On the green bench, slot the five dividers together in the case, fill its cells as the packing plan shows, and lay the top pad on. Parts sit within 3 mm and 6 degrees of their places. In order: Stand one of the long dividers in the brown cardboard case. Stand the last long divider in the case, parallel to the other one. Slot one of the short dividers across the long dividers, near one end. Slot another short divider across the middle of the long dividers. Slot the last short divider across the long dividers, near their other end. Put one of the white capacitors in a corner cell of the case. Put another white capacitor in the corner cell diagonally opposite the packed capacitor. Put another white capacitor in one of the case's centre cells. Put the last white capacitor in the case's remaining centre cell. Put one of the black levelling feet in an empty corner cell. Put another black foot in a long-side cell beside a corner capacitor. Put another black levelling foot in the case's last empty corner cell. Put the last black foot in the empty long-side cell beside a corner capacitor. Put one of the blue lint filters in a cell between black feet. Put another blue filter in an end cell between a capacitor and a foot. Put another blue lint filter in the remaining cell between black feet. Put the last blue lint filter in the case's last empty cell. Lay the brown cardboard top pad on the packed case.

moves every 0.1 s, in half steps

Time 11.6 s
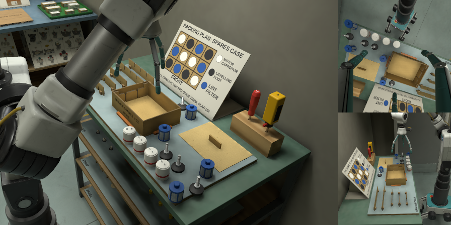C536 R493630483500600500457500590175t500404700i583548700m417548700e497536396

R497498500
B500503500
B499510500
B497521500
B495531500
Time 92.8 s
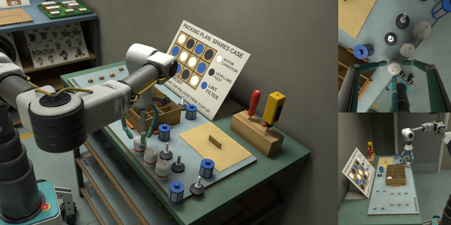C536 R491676457500600500423500436052t500467699i528516700m472516700e455598377

R496504501t500501500i497499500m502499500
Rt500506499i492496498m508495498
Rt500509498i488493496m512493496
Rt500514497i483490495m517490495
hold
hold
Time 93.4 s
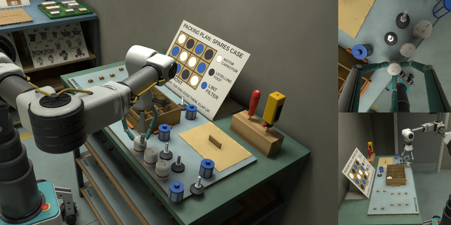C536 R491676458500600500423500436038t500474699i521512699m477513699e455598377

R499472501
R497444503
R498412510500502500500
R498398521499506501500e510466516
R501408550494514500500e532448544
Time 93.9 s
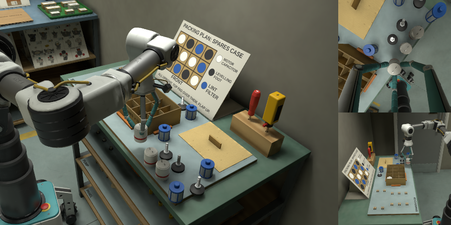C536 R491662460500600500422500437038t500474699i521512699m477513699e456595378

R503428578490522501500e552438574
R502454603487528501500e565432602
R505472615487530501500
R504484613487530498500
R504488602489528500500
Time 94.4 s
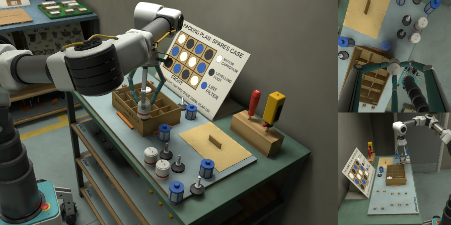C536 R493654482498599490411494456038t500474699i521512699m477513699e469580401

R502500574492522500500
R499512545496514499500
R498514518
hold
hold
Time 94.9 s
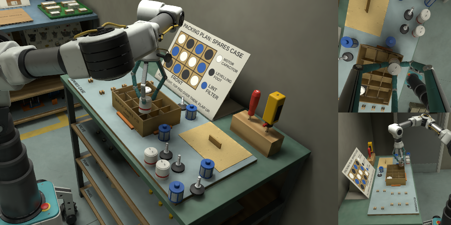C536 R493655489498599487407493464038t500474699i521512699m477513699e474578412

hold
R497496503
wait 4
R497516500
R497538500
R496558499
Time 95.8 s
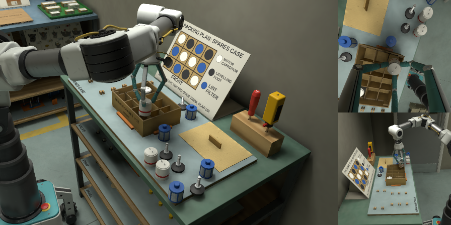C536 R493660489498599487407493463038t500474699i521512699m477513699e474579412

R497566500e508526500
R496564499e507522502
R496556499
R496540499
R497526500500500500500t500509498i488494497m512494497
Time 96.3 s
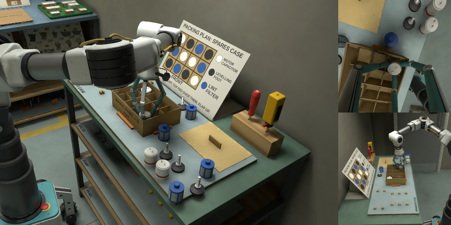C536 R493673489498599487407493463038t500474699i521512699m477513699e476583413

Rt500503499i496498499m504498499
R499504501t500499500i501500500m499500500
Rt500499500i501501500m499500500
Rt500498500i501501500m498501500
R496494501i501501500
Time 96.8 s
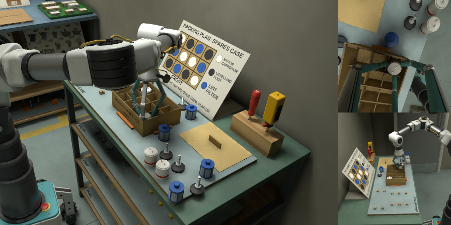C536 R493674489497599487407493463042t500471699i523513699m477514699e476584413

R496486501
R496482501m498500500
R497484500i502502500
R497488500
hold
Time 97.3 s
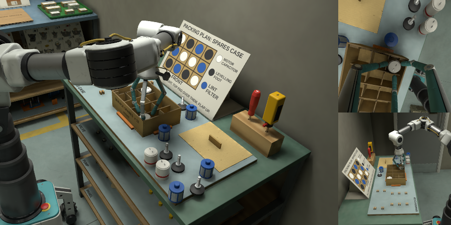C536 R493671489497599487407493463045t500471699i525514699m474514699e476583413

hold
Ri501501500
Ri502501500
hold
hold
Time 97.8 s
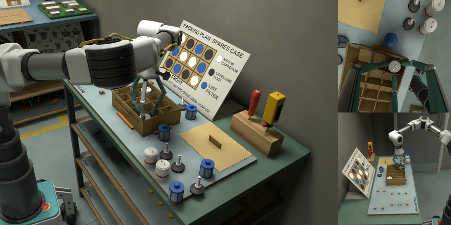C536 R493671489497599487407493463046t500471699i526514699m474514699e476583413

Ri501501500
hold
hold
hold
Ri501502501m500501501
hold
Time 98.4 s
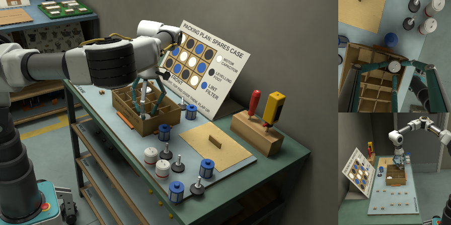C536 R493671489497599487407493463046t500471699i526515699m474514699e476583413

hold
hold
hold
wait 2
R499496504494506500500t500503501i496499500m504498500
R501494507489514503500t500504501i495498500m505497500
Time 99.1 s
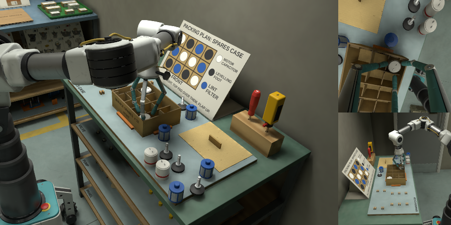C536 R493671489497599486407493464045t500471699i525515700m475515700e476583414

R501492510483518503500t500499500i499499500m501499500
R503492511482520504500t500505498i493495498m506496498
R501492510482520504500t500502500i499499500m501499500
R503494509483520503500
R500502506m498501501
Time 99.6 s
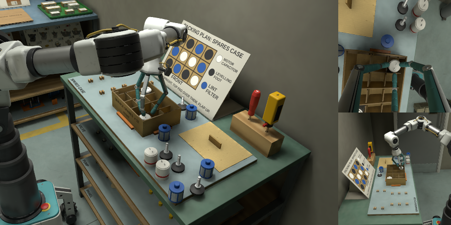C536 R494670490491596474403486480034t500476700i520512699m480512699e479581424

R500512503494506500500
R497516500
R497512500
R497506497
R494500494
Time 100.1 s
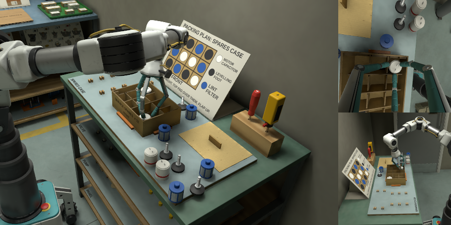C536 R494672490490595472403485483036t500476700i521512700m479512700e480582426

R493498493
R494498494
R496498496
hold
hold
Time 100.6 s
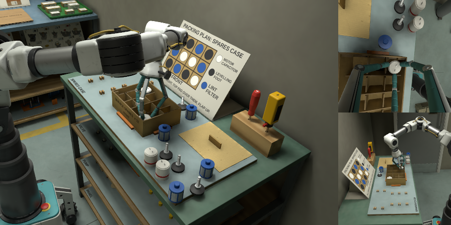C536 R494673489491596472403485483036t500476700i521512700m479512700e480583425

hold
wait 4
R497492503
R497482503
R499458501e493480496
R499438493501500499500t500498500i502501500m498501500
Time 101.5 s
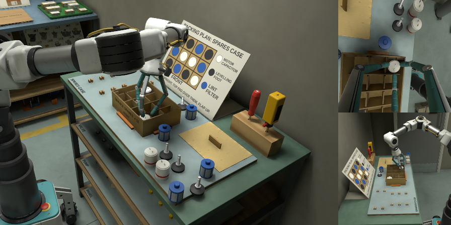C536 R494668489491596472403486483036t500476700i521512700m479512700e479581425

R504440458509500497500t500492500i507504500m493504500
R509460417514502495500t500491500i508504500m493505500
R512482383519502493500m495503500
R515496372521502493500
R515504372521502493500
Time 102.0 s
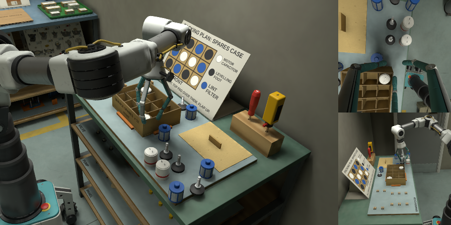C536 R497662469495599485402492483054t500466700i529516700m472516700e470583400

R514506373521502493500e415560360
R514506379520502492500
R510506390519502493500
R507514421511500495500
R505520453507500496500
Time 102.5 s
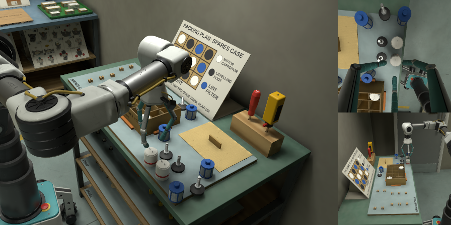C536 R500665445499600499401499483054t500466700i529516700m472516700e451597374

R502518482
hold
R497502500
hold
hold
hold
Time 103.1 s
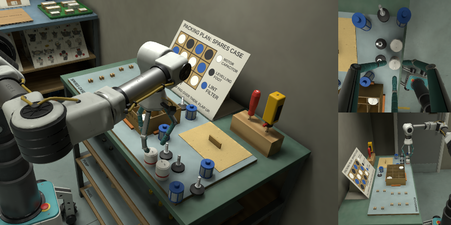C536 R501667444500600500401500483054t500466700i529516700m472516700e449599372

R497512500
R497526500
R497536500
R497536500
R497528500
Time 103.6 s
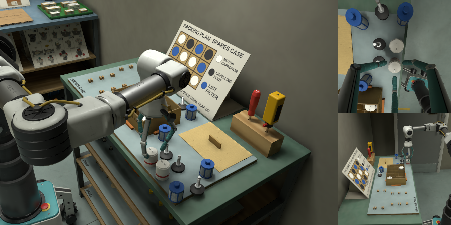C536 R501674444500600500401500483054t500466700i529516700m472516700e449601371

R499520501500500500500t500504500i497499500m503498500
R499510501t500509500i492496500m508496500
R497504503t500502499i498499499m502499499
Rt500506498i492495498m508496498
Rt500509497i488493496m512493496
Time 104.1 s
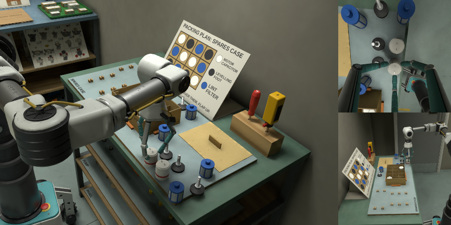C536 R501676444500600500401500483041t500473699i523513699m477513699e449601371

Rt500513497i484491496m516490496
hold
hold
R497466500
R497434503
R497402514e506474509
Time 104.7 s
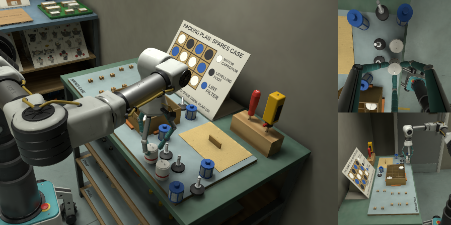C536 R501670444500600500401500483038t500474698i522513699m478513699e449601371

R494392534e518458522
R493414568
R491444600
R489472621
R488484631e561448583
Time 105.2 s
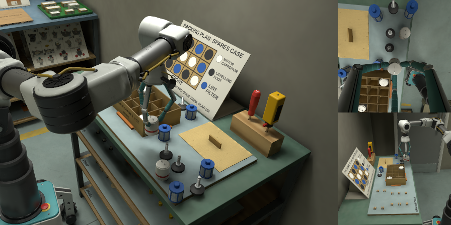C536 R500656462500600500401500483038t500474698i522513699m478513699e458589382

R488488631e558452589
R486490630e555456597
R488490631e551464598
R486492630e545466601
R488492626
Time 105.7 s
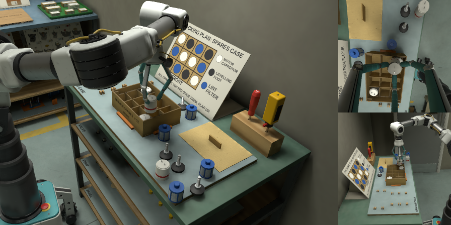C536 R498654492500600499401500483038t500474698i522513699m478513699e471578405

R488492614
R491504586
R492514555
R495514524
R497506508
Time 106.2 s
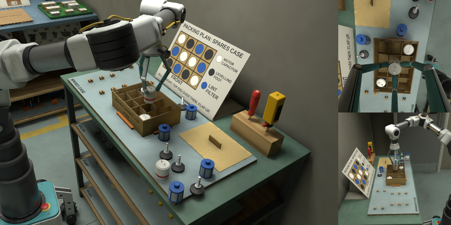C536 R496656507500600500401500483038t500474698i522513699m478513699e476576420

Rm516492495
hold
hold
hold
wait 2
R496516501m515490495
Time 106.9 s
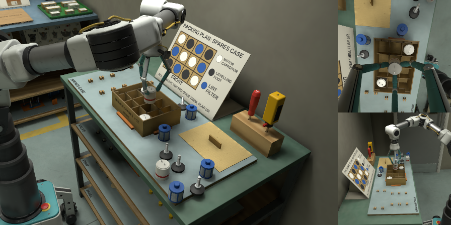C536 R497656507500600500401500483038t500474698i522513699m478513699e476576420

R493536501
R494558500
R497566500
R497564500
R497554500e507522502
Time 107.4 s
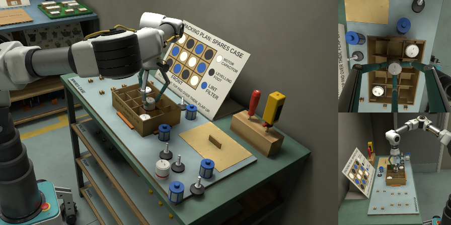C536 R496669506500600500401500483038t500474698i522513699m478513699e478581421

R496538501e504514499
R496524501500500500500t500508499i489495497m511493497e503510497
R499512501t500503499i496498499m504498499
R499504501t500499500i501500500m499500500
Rt500499500i501500500m499501500
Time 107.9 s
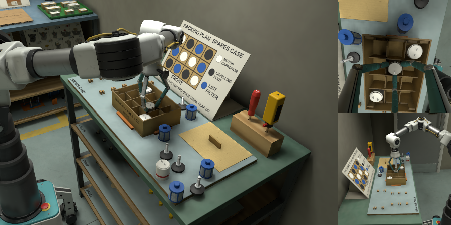C536 R496674507500600500401500483041t500473699i524513699m477514699e479583421

Rt500498500i502501500m499501500
Rt500497500i502501500m498501500
Rt500497500i503502500m497502500
Rm496502500
Rm496502500
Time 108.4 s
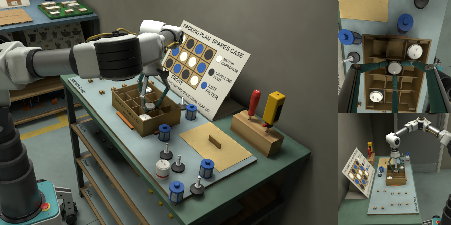C536 R496674507500600500401500483046t500470699i526514699m475515699e479583421

Rt500501500m496502500
Rm497501500
hold
Rm501500500
Ri502502500m502499500
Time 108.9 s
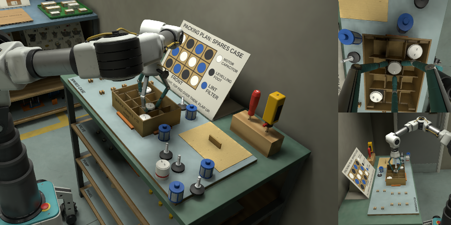C536 R496674507500600500401500483048t500471699i526514699m472516699e479583421

hold
hold
hold
hold
R497468500
R499440496t500499500i501501501m499501501
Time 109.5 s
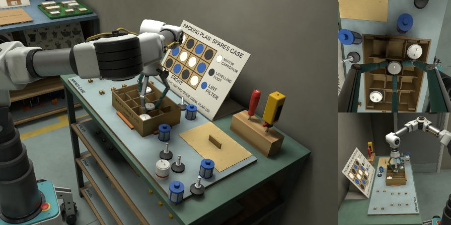C536 R496673506500600500401499483048t500471699i528516699m474515699e479583421

R503426472t500498500m498501500
R507436438t500497500m498501500
R514460405t500497501
R519482387e462518400
R521498377i501500500e455522396
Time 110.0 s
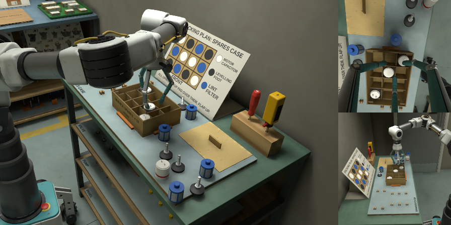C536 R499662492500600500401500483053t500467699i528517700m472517699e473581407

R521502374
R521502374
R519504376
R521504377
R521504377
